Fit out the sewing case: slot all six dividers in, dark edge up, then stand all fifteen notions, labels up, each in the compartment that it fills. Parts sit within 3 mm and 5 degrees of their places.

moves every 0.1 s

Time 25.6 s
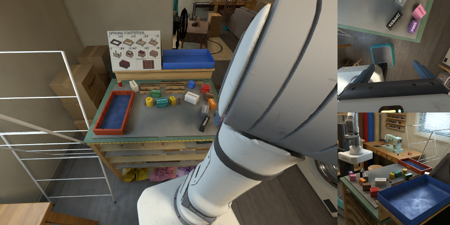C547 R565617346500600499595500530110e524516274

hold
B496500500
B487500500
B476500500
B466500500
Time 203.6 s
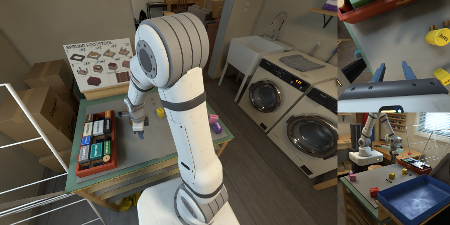C547 R467655356499600500494500600048e501524308

R554500520500505499500
R553499520501505499500
R553500520500505499500
R554500520500505499500
R554500520500506499500
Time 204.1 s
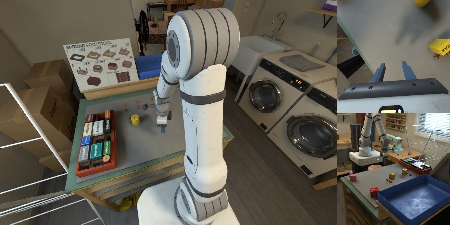C547 R495655366499600500503500600048e513523311

R554500519501506499500
R554500519501505499500
R554499520500505499500
R554499521500505499500
R554500520500505499500
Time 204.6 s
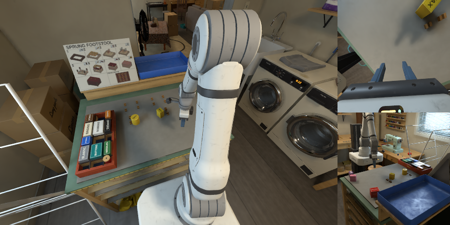C547 R523655376499600500513500599048e524524316

R554500520500505499500
R554500520500506499500
R554500520500506499500
R554500520500505499500
R553500520500505499500
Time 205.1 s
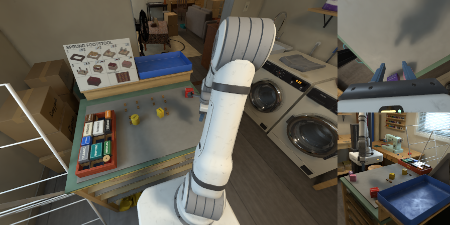C547 R552655386499600500523500597048e536528323

R551501519500505499500
R548502518501505499500
R543504515501504500500
R529505511500503500500
R516506506
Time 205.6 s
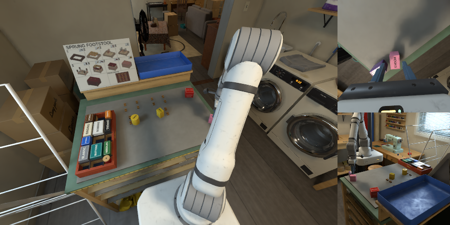C547 R572657393499600500530500595048e547534330

R506504503
R502502501
R501500500
hold
hold
R499506500
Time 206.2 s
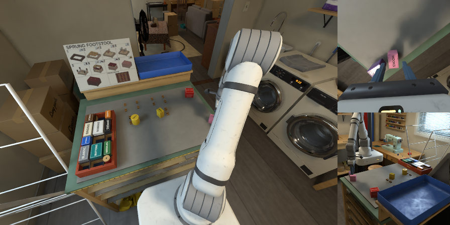C547 R574658394500600500530500595048e548535331

R498512499500501500500
R498517499
R499518500
R500514500
R500509500
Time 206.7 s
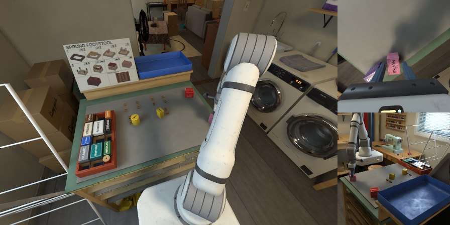C547 R573666393500600500531500595048e549538335

hold
R500501500
R500500500500500500495
hold
hold
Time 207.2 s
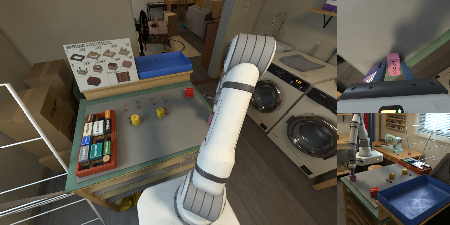C547 R573667393500600500531500595043e550539335

R500500500500500500495
hold
R500500500500500500495
hold
R500499500500500500496
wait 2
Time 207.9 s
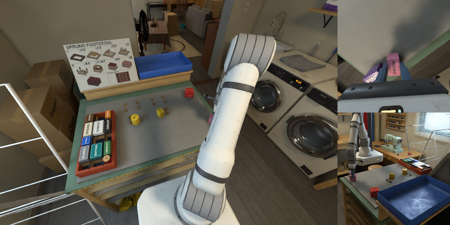C547 R573667393500600500531500595032e550539335

hold
hold
R500490500
R499479500
R492469498500501500500
R484466496500503500500
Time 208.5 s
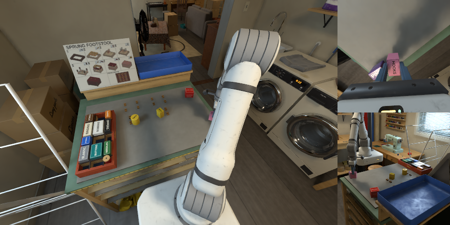C547 R571657393500600500532500595032e547535331

R473468493500505500500
R464474491500506500500
R457482489500507500500
R453488489500508501500
R451492488500509501500
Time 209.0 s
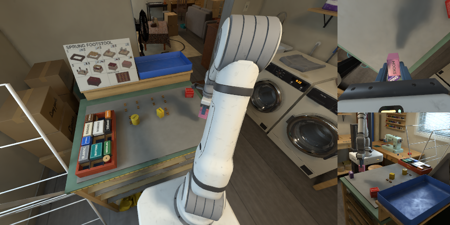C547 R550646388500600501544499590032e536527320

R449495488500509501500
R446498487500509501500
R445499487500510501500
R445500487499510500500
R445500487499509501500
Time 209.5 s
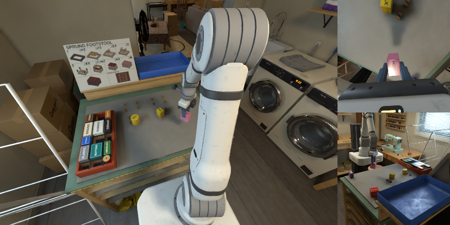C547 R521645381501600500559500581032e525523314

R445500488500509501500
R446500487500510501500
R445500487500510501500
R445500488500509501500
R445500487500509501500
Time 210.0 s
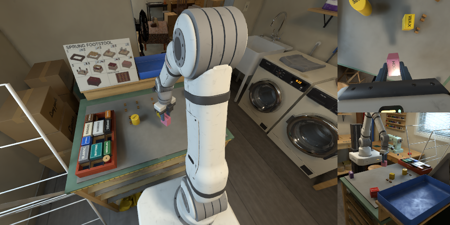C547 R493645374500600500572499570032e515523310

R445500487500510501500
R445500488500510501500
R445500488499510501500
R445500487499509501500
R445500487500509501500
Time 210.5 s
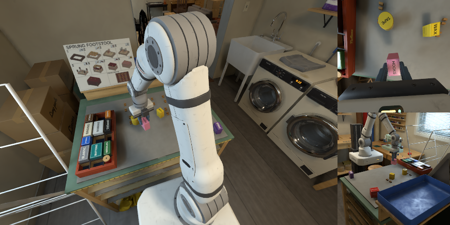C547 R464645367500600500583500556032e504524310

R444500488500510501500
R445500488500510501500
R446500488500509501500
R447500488500509501500
R448500488499509501500
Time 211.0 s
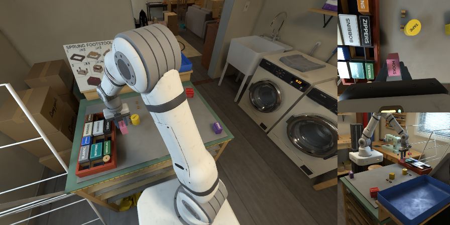C547 R435645361500600501592500540032e490529311

R450501489499509500500
R454503489500508500500
R459504490500507501500
R471504493500505501500
R483504496
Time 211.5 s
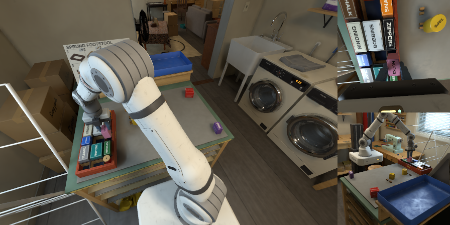C547 R415647356500600500596500528032e478535311

R493503498500501501500
R498501499
hold
hold
R500510501
R501520501
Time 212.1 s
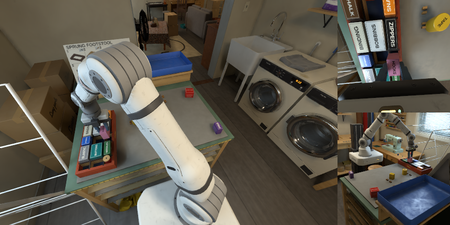C547 R413649356499600500596501528032e476537312

R501529501
R500530500
R500525499
R500517500
R501509500
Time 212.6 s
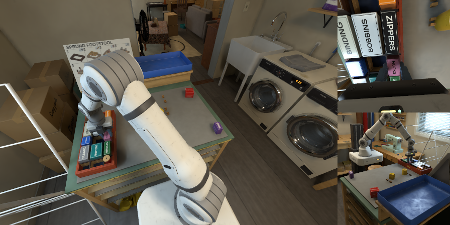C547 R414663356499600500596501528032e471542316

R501504500500501500510
R500501500500501499509
hold
hold
hold
hold
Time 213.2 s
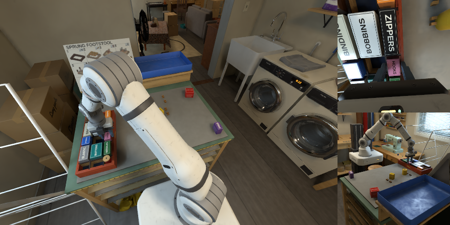C547 R414664356500600500596500527041e470543316

R500489500
R501479501
R507474507500502501500
R514475516500506500525
R524483527500510500500
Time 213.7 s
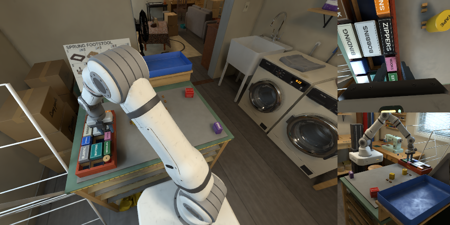C547 R417654359500600500597500523041e475538315

R530491534500513500500
R535497538500514500500
R535499541500515500500
R535501541500515499500
R535502540500514499500
